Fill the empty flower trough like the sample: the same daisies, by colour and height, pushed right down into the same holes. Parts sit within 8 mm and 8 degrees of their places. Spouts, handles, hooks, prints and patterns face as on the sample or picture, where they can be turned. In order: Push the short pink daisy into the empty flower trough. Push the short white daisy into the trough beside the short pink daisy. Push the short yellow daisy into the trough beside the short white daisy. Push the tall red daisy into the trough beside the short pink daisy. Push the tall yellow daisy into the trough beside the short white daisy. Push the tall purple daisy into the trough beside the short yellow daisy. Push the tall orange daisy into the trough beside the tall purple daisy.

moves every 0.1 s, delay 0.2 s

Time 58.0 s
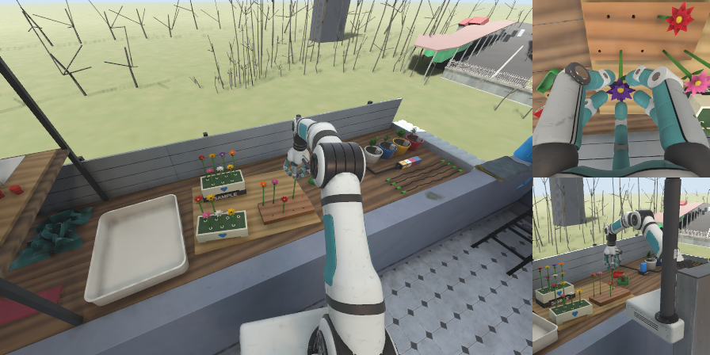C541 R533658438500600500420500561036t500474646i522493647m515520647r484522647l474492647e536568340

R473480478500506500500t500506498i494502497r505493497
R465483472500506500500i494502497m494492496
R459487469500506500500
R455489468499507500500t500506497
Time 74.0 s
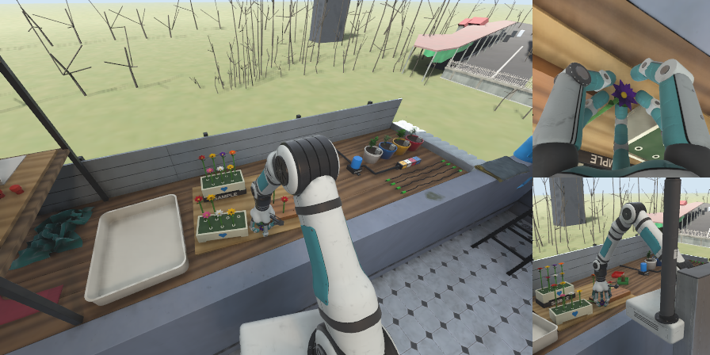C541 R493698390500600500400500507034t500475646i531490646m517522647r486519645l476492646e516558328

hold
Rm499499500
hold
hold
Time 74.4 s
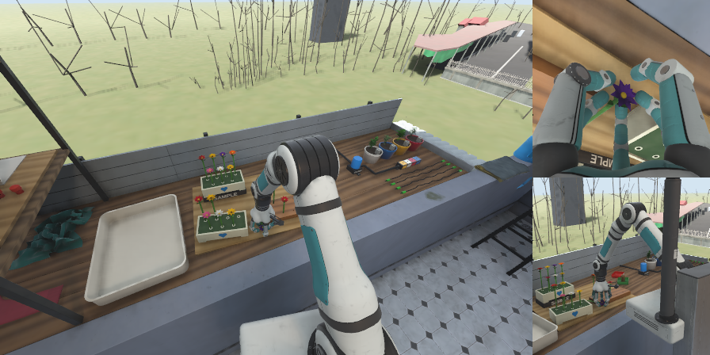C541 R493698390500600500400500507034t500475646i531490646m516522647r486519645l476492646e516558328

R502496499
R502491499
R502485498
R501481497
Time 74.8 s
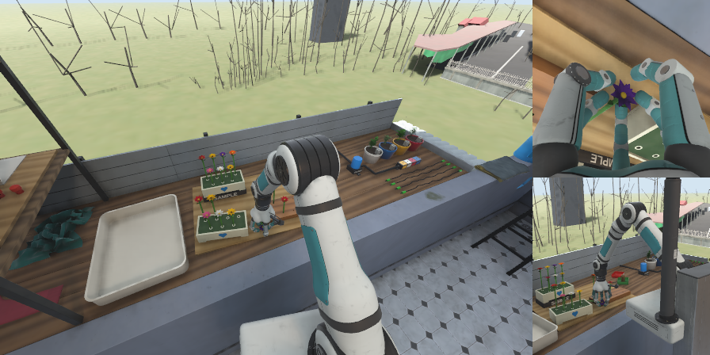C541 R493698390500600500400500507034t500475646i531490646m516522647r486519645l476492646e516558327

R501480496
R501479497
R502479497m500499499
R502479497
